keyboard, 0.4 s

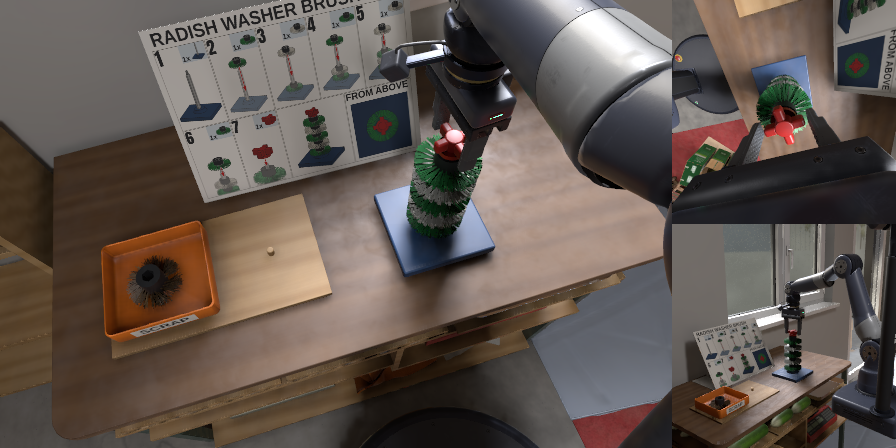R 122 480 369, 0 100 0, -35 0 94, 63. Base. Camera 718, -6 88 46, 100 6 0

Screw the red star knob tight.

> a1 w1 q2
